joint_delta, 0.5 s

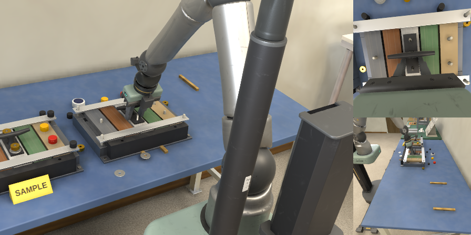R joints 10 25 11 121 -15 16 13, 543 -10 849, 34 0 -94, -1 -100 0, 34. Torso joints 452. Base. Camera -492 622 1592, 68 -52 -52, -55 -83 11

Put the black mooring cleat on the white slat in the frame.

R500500500500500500500515 B500500500
